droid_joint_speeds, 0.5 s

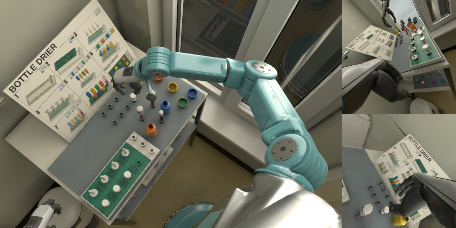R joints 45 49 -38 98 52 -65 13, 556 -293 146, 0 0 -100, 95 31 0, 33, tips 15 23 124, 21 71 126, 4 71 125. L joints 83 44 -102 87 101 -34 -31, 521 165 83, 0 0 -100, -44 90 0, 30, tips 15 -24 125, 21 -69 126, 4 -69 125. Torso joints 317. Base. Camera 216 -3 1035, 18 -31 -93, -85 -53 1

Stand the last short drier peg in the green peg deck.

[-0.16, -0.13, -0.05, -0.39, -0.09, 0.36, -0.16, 0.65, 0.000, 0.000, 0.000, 0.000, 0.000, 0.000, 0.000, 0.000, 0.000, 0.00, 0.00, 0.00, 0.00, 0.00, 0.00, 0.00, 0.68, 0.000, 0.000, 0.000, 0.000, 0.000, 0.000, 0.000, 0.000, 0.000, 0.000, 0.000, 0.000, 0.000]
